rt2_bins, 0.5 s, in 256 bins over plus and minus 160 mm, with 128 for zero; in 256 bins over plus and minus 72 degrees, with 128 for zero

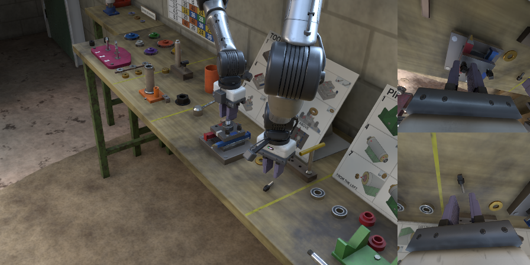R 1 -220 57, 0 0 -100, -25 97 0, 24. L 34 30 103, -1 0 -100, 9 -100 0, 20. Base. Camera -717 -904 818, 47 69 -55, 82 -57 -1

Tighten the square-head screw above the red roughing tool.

0 128 128 128 128 128 128 191 128 128 128 128 128 228 202 128 128 128
